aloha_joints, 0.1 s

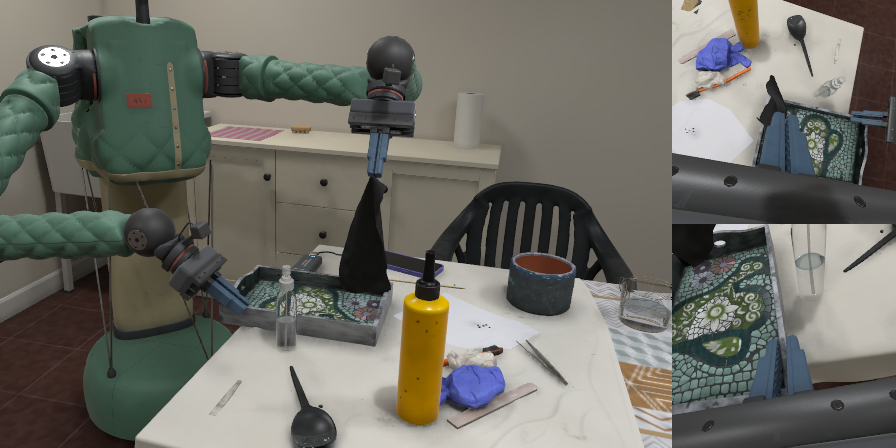R joints 54 32 -59 90 -120 44 -1, 949 -37 41, 55 61 -58, 74 -67 0, 7. L joints 88 36 -76 76 87 -68 -3, 1032 182 290, 42 -37 -83, -67 -75 0, 2. Torso joints 586. Camera 1851 -342 514, -83 46 -32, 47 88 3
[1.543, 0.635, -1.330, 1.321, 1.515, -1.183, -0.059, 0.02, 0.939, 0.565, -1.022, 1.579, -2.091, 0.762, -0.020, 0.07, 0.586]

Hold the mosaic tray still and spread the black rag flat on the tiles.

[1.544, 0.635, -1.329, 1.322, 1.515, -1.184, -0.058, 0.01, 0.940, 0.564, -1.023, 1.577, -2.082, 0.760, -0.029, 0.04, 0.586]
